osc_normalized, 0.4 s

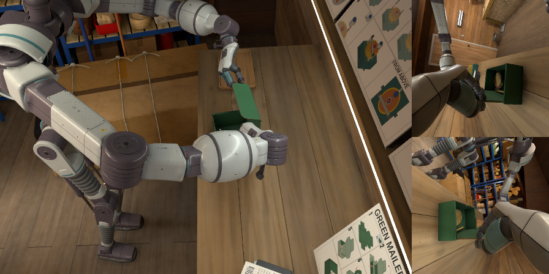R 749 -149 185, 32 62 -72, -81 57 14, 0, tips 22 44 153, 25 66 155, 9 55 80. L 680 137 182, 58 -40 -71, 44 89 -14, 3, tips 21 -46 152, 32 -63 153, 9 -76 154. Base. Camera 693 -1173 1278, -9 68 -73, 100 7 -5

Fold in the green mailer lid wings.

[-0.068, 0.022, 0.002, 0.016, -0.081, -0.257, 1.00, 0.003, 0.043, -0.014, 0.008, -0.037, -0.015, 0.000, 0.004, -0.009, -0.064, -0.052, 0.001, 0.007, -0.087, 0.244, 1.00, 0.000, 0.000, 0.000, -0.002, 0.009, -0.005, 0.000, 0.017, 0.000, -0.002, 0.000, 0.000]
